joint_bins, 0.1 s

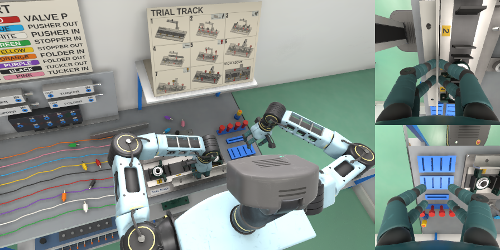R joints 45 82 -54 124 -100 86 130, 376 -331 148, -1 -1 -100, -1 100 -1, 39, tips 18 -28 131, 19 27 131, -19 28 131, -19 -28 131. L joints 82 4 -106 98 -99 75 96, 329 -68 79, -3 0 -100, 100 0 -3, 0, tips 19 6 130, 19 -7 131, -19 -7 131, -19 7 130. Torso joints 791. Base. Camera -2 256 1107, 46 -29 -84, -30 -94 15

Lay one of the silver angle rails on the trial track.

128 128 128 128 128 128 128 90 128 128 128 128 128 128 128 128 128 128 128 128 127 128 127 127 127 127 128 1 128 128 128 128 128 128 128 128 128 128 128 128 128 128 128 128
